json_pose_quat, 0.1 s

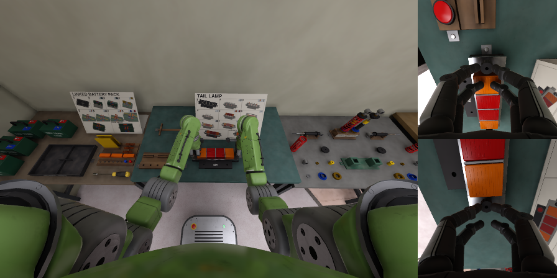R 505 -183 64, 1 -5 -100, 100 -3 1, 14, tips 18 -16 147, 18 13 146, -18 14 147, -18 -14 146. L 507 73 62, 0 -5 -100, 100 -7 0, 19, tips 19 14 147, 18 -21 149, -18 -13 146, -18 13 147. Base. Head 0 57. Camera 101 2 818, 55 0 -84, 0 -100 0
{"right": {"position": [0.505, -0.183, 0.064], "rotation": [0.018, 0.718, 0.696, -0.014], "gripper": 0.014, "thumb": [0.018, -0.016, 0.147], "index": [0.018, 0.013, 0.146], "middle": [-0.018, 0.014, 0.147], "ring": [-0.018, -0.014, 0.146]}, "left": {"position": [0.507, 0.073, 0.062], "rotation": [0.017, 0.731, 0.682, -0.017], "gripper": 0.019, "thumb": [0.019, 0.014, 0.147], "index": [0.018, -0.021, 0.149], "middle": [-0.018, -0.013, 0.146], "ring": [-0.018, 0.013, 0.147]}, "base": [0.000, 0.000, 0.000], "head": [-0.001, 0.993]}

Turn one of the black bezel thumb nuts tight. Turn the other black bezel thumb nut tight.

{"right": {"position": [0.495, -0.182, 0.059], "rotation": [0.013, 0.873, 0.487, -0.025], "gripper": 0.009, "thumb": [0.019, -0.013, 0.146], "index": [0.018, 0.013, 0.147], "middle": [-0.018, 0.014, 0.146], "ring": [-0.018, -0.015, 0.147]}, "left": {"position": [0.497, 0.074, 0.059], "rotation": [0.011, 0.880, 0.474, -0.023], "gripper": 0.004, "index": [0.018, -0.014, 0.147], "middle": [-0.018, -0.013, 0.147], "ring": [-0.018, 0.014, 0.147]}, "head": [0.000, 0.991]}
